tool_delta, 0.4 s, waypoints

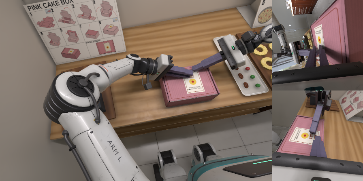R 228 531 333, -80 59 -12, -16 -1 99, 0. L 192 528 305, 92 39 1, -39 92 -1, 11. Base. Camera 627, -7 91 40, 100 8 0

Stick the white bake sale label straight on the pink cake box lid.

R494499503501498501500 L524502505499500500501 B500500500
